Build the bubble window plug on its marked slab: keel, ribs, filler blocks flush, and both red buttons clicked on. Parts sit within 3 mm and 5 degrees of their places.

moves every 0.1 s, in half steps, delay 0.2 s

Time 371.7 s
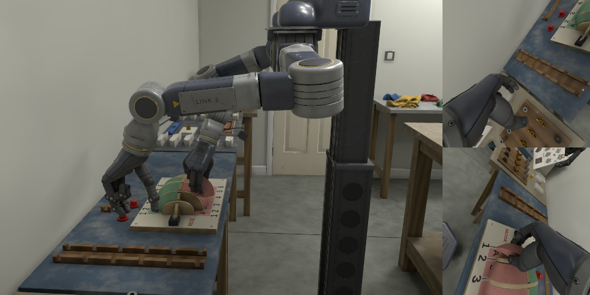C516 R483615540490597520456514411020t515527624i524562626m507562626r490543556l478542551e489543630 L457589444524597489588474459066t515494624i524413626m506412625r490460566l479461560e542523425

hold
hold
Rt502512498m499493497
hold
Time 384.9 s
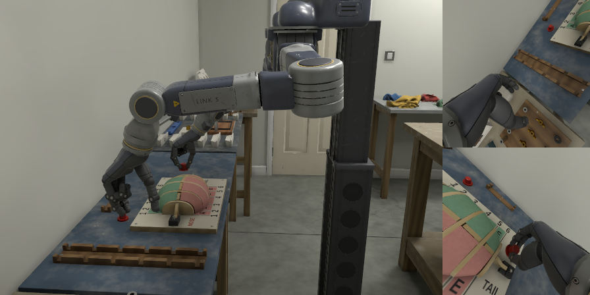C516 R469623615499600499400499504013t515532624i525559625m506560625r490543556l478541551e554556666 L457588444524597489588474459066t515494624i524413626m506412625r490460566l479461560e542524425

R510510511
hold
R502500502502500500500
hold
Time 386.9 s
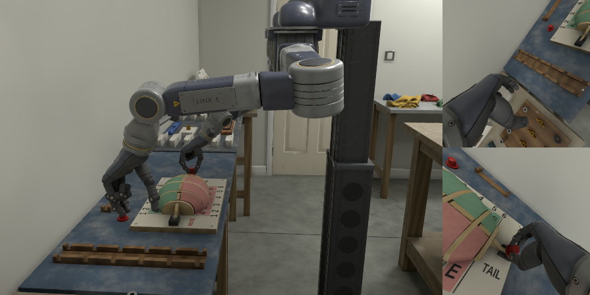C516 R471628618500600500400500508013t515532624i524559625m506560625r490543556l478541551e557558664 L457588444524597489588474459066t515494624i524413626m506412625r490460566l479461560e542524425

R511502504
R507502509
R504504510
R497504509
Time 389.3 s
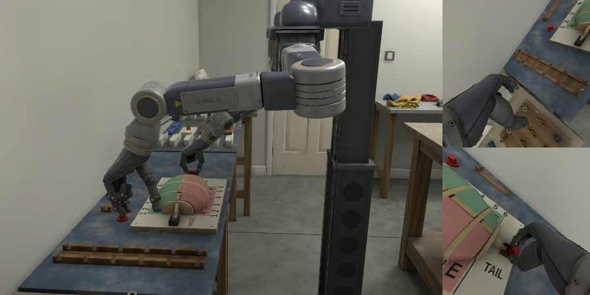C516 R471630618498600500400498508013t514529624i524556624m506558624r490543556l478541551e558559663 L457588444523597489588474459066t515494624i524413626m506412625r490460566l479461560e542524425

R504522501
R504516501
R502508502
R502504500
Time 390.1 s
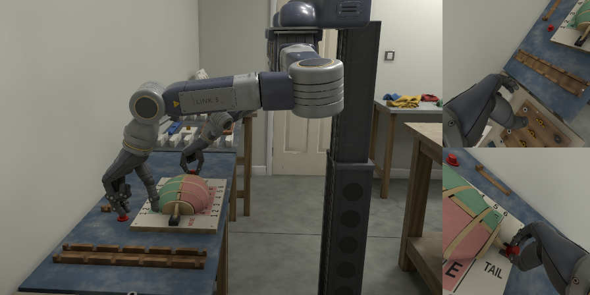C516 R471630618500600500400500508013t514530624i524557624m506559624r490543556l478541551e558559664 L457588444524597489588474459066t515494624i524413626m506412625r490460566l479461560e542524425

R502496500
hold
hold
Rt502514496i498494498m500494497
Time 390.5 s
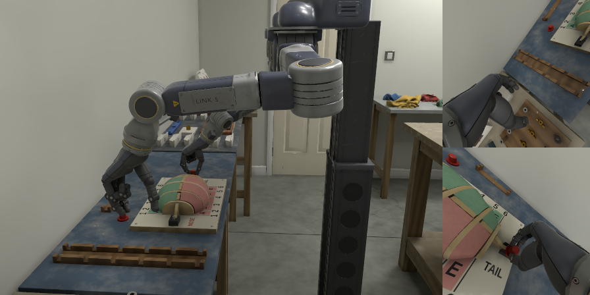C516 R471630618500600500400500508013t514530624i524557624m506559624r490543556l478541551e558559664 L457588444524597489588474459066t515494624i524413626m506412625r490460566l479461560e542524425

Rt500499500i500499500m500499500
R502498500t500498500i500501500m500501500
Rt500498500i500503500m500502500
Rt500497500i500504500m500504500
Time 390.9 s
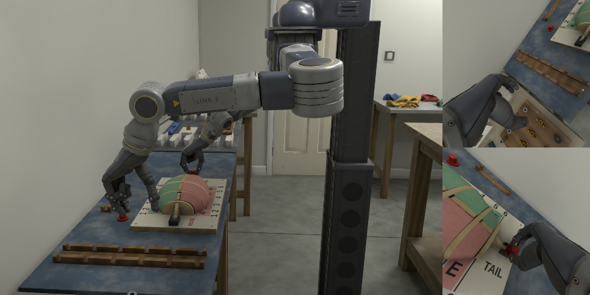C516 R471630618500600500400500508017t514528624i524559625m506560625r490543556l478541551e558559664 L457588444524597489588474459066t515494624i524413626m506412625r490460566l479461560e542524425

R502498500t501493500i500510500m500509500r500499502l500499501
R502490500t501493500i500510500m500510500r500497503l501498505
R497476496t501496500i500508500r500499505l500499504
R486458478500498500500i500504500r500499503l500499503e471492507
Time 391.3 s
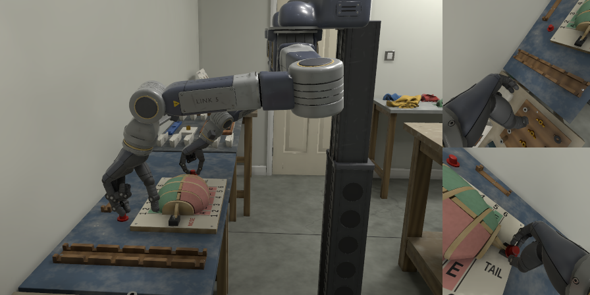C516 R471629618500600500400500508028t514523624i524566625m506567625r490542557l478541551e558559664 L457588444524597489588474459066t515494624i524413626m506412625r490460566l479461560e542524425

R470446454500494500500r500500502l500499504e445498501
R452452427500492500500i500501500r500501504l501499504e418516483
R441464406500490500500r500500504l501500504e399530463
R435482397500490500500r500500502l501500502e393532448
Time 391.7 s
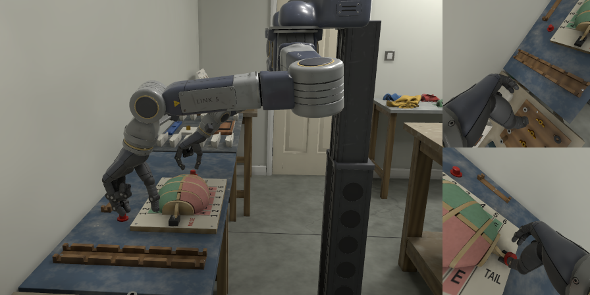C516 R465619608500600500400500505036t515521624i524571625m506572625r490541562l478539558e547559663 L457588444524597489588474459066t515494624i524413626m506412625r490460566l479461560e542523425

R433498395500490500500r500500502e393526438
R433506395500490502500r500499501e396516431
R433508397500490502500e402504428
R433506397498490502500r500499501e405494424
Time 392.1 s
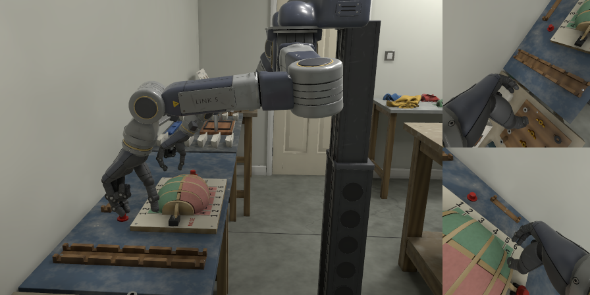C516 R449617585501600500400501497036t515521624i524572625m506572625r490541565l479539560e523564650 L456589444524597489587474459066t515494624i524413626m506412625r490460566l479461560e542524425

R433508395498490502500e410486419
R431514396498490502500e417480410
R431524397498490502500e428478402
R436538405498490502500e441480398
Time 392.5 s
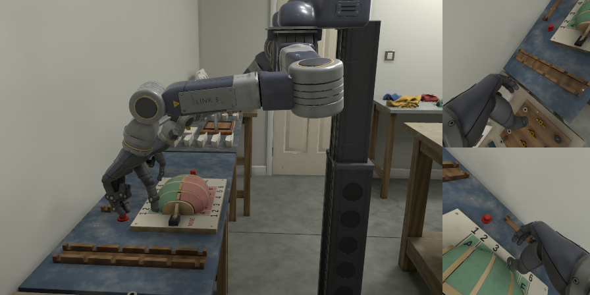C516 R434620562501600500401501489036t515521624i524572625m506572625r490540566l479539560e503562632 L457588444524597489588474459066t515494624i524413626m506412625r490460566l479461560e542523425

R444546418501490504500e455484398
R461538445e475488421
R477522471499498504500
R489510492
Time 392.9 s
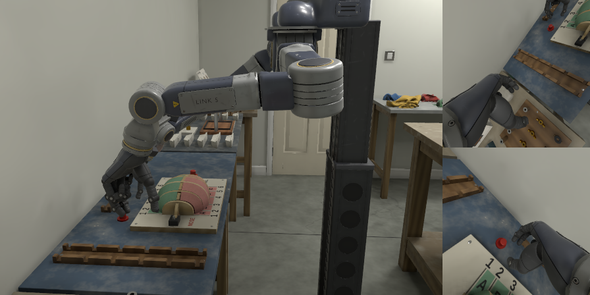C516 R423628545501600501401501483036t515521624i524572625m506572625r490540566l479539560e493558611 L456589444524597489587474459066t515494624i524413626m506412625r490460566l479461560e542523425

R496504501
hold
hold
hold
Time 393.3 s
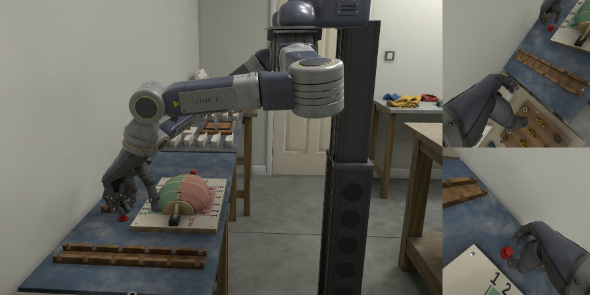C516 R421630542500600500401500483036t515521624i524572625m506572625r490540566l479539560e493558608 L457588444524597489588474459066t515494624i524413626m506412625r490460566l479461560e542523425

hold
hold
R503498504
hold
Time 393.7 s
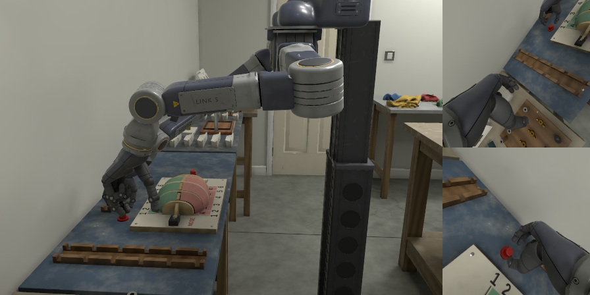C516 R421630542499600500401499483036t515521624i524572625m506572625r490540566l479539560e493558609 L457589444524597489588474459066t515494624i524413626m506412625r490460566l479461560e542523425

R503498504
hold
hold
R502504502500492500500
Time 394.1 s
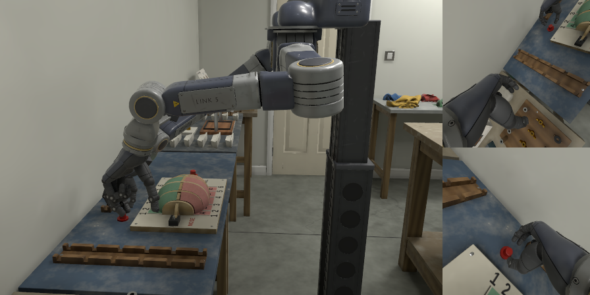C516 R421630543499600500401499483036t515521624i524572625m506572625r490540566l479539560e493558609 L457589444524597489588474459066t515494624i524413626m506412625r490460566l479461560e542523425

R500510502500484500500
R498520502500484500500
R500530502500486500500
R502530502
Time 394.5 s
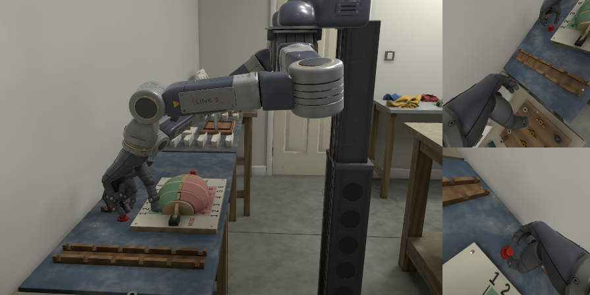C516 R420632542500600500403500476036t515521624i524572625m506572625r490540566l479539560e493558609 L457589444524597489588474459066t515494624i524413626m506412625r490460566l479461560e542523425

R502522502
R502510502
hold
R502498502
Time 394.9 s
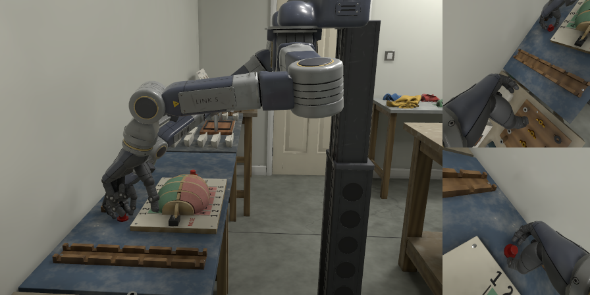C516 R420638543500600500404500471036t515521624i524572625m506572625r490540566l479539560e494559607 L457589444524597489588474459066t515494624i524413626m506412625r490460566l479461560e542523425

hold
Rt500504500i499497500m500496500
Ri499496500
Rt500504500m500496500
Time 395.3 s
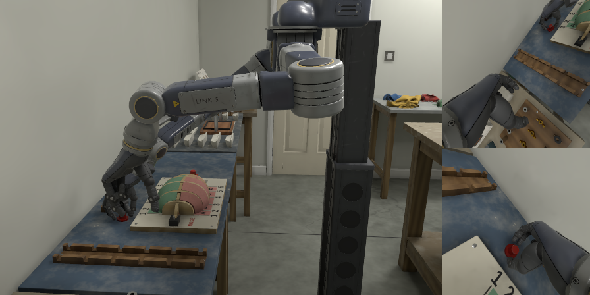C516 R420638543500600500404500471036t515521624i524572625m506572625r490540566l479539560e494559607 L457589444524597489588474459066t515494624i524413626m506412625r490460566l479461560e542523425

Rt500503500i500497500m500496500
Rt500503500i500497500m500496500
Rt500503500i500497500m500496500
Rt500503500i500497500m500496500
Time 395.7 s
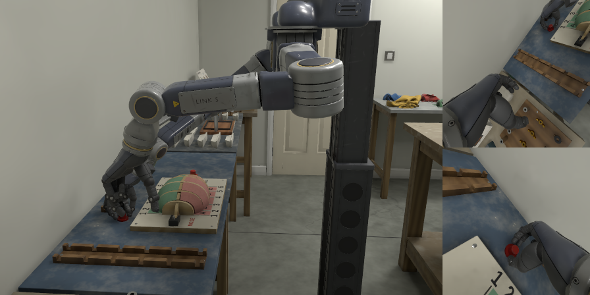C516 R420638542500600500404500471026t515526624i523567625m506567625r490540566l479539560e494559607 L457589444524597489588474459066t515494624i524413626m506412625r490460566l479461560e542523425

Rt500503500i500497500m500496500
Rt500504500i500497500m500496500
Rt500504500i500497500m500495500
Rt500499500i500496500m501500500
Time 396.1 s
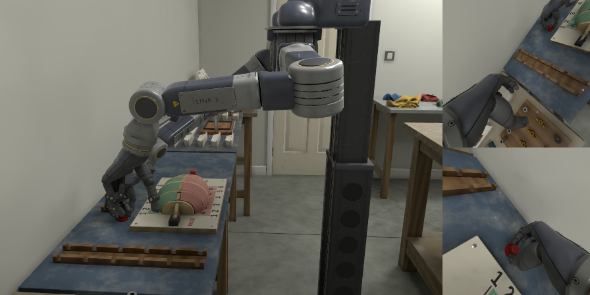C516 R420638542500600500404500471018t515529624i523563625m506561625r490540566l479539560e494559607 L457589444524597489588474459066t515494624i524413626m506412625r490460566l479461560e542523425

Rt500501500i500501500m500499500
Rt501512497i499497499m500495498r500500499l500501499
Rt502523493i499493498m499490496r500500497l500500497
R504496501t502521493i499491497l501500497
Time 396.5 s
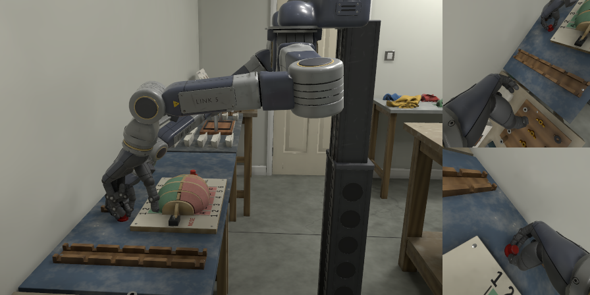C516 R420638542500600500404500471018t515529625i524562625m506561626r490540566l479539560e494559607 L457589444524597489588474459066t515494624i524413626m506412625r490460566l479461560e542523425

R517484495500504500500t501520493i499490497m499489495r500500497l501500497
R539468488500510500500i498489496r500500497l501501497
R569448477500518500500m500489495r500500497e506506523
R594436467500526500500t501521493m500489495r500500497l500500498e508508515
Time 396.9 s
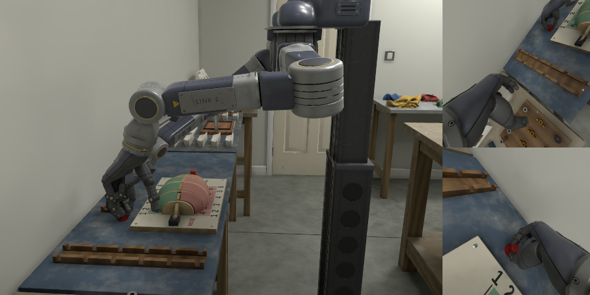C516 R423636541500600500404500473013t516532624i524562625m505560625r490540562l479539556e495560609 L456589444524597489588474459066t515494624i524413626m506412625r490460566l479461560e542523425

R609444460500532500500t502524491i498488496m500487494r500500497l500500498e511516492
R615462458500532498500t502526489i498486495m500486493l500500498e514520472
R612484456500532498500r500501498l500501498e515522457
R603500461502530498500e518520449
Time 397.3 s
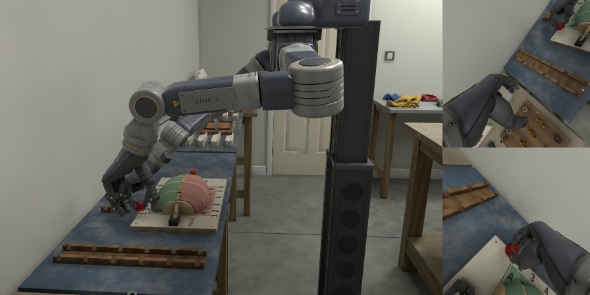C516 R443625534499600499400499493013t516532624i523562625m506559625r491540559l479540553e498563609 L457589444524597489588474459066t515494624i524413626m506412625r490460566l479461560e542523425

R577510472502522500500l500501499e515516457
R548510484500512500500r499501499l500501499e509510470
R525506494500506498500
R512502498
